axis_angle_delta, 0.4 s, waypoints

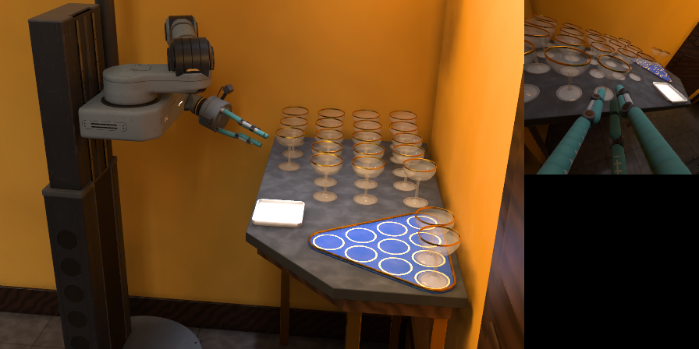R 354 276 80, 90 -33 -28, 5 -55 83, 25. Base. Camera 672 -1604 801, -15 90 -40, 99 17 1

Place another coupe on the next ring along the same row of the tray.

position: 8.9 -2.8 -4.5
base: 0.0 0.0 0.0
